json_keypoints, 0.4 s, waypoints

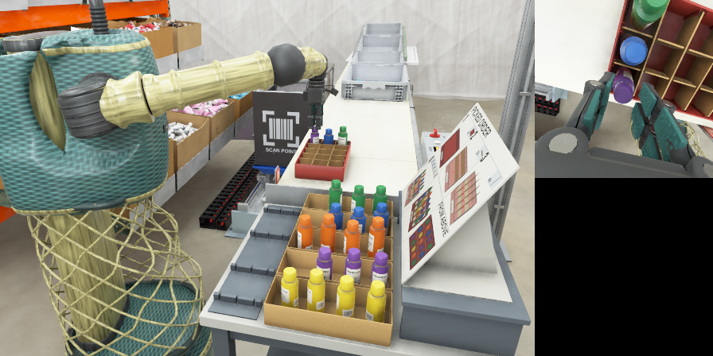R 710 359 136, 0 0 -100, -27 -96 0, 36. Base. Camera 522 -1269 631, -1 91 -41, 100 0 -2
{"arm": {"points": [710.5, 358.4, 255.6, 717.9, 385.7, 135.7, 702.9, 331.6, 135.6]}, "base": [0.0, 0.0, 0.000]}

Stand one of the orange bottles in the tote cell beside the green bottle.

{"arm": {"points": [704.3, 316.9, 294.9, 712.6, 348.3, 174.9, 695.2, 286.0, 174.8]}}
